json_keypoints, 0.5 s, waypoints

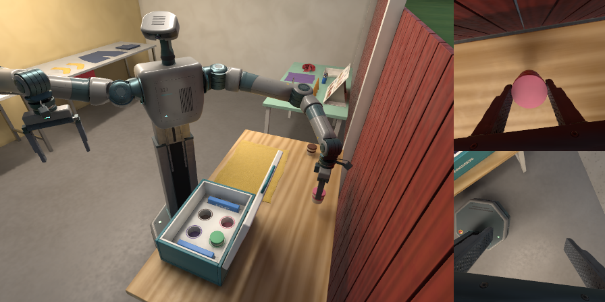R 329 -481 456, 0 0 -100, 0 -100 0, 128. L 667 476 119, 1 0 -100, 63 -78 0, 58. Base. Camera 1242 -291 974, -73 36 -58, 45 89 -1
{"right": {"points": [329.7, -481.1, 576.5, 329.5, -406.8, 456.6, 329.5, -554.8, 456.3]}, "left": {"points": [665.8, 476.0, 239.3, 691.5, 446.0, 119.4, 642.0, 506.8, 119.2]}, "base": [0.0, 0.0, 0.000]}

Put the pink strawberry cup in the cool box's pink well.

{"right": {"points": [329.2, -481.5, 576.3, 329.2, -407.2, 456.5, 329.2, -555.2, 456.2]}, "left": {"points": [605.3, 398.3, 327.0, 627.6, 372.1, 207.0, 584.1, 425.1, 206.9]}, "base": [0.2, 0.0, -0.001]}
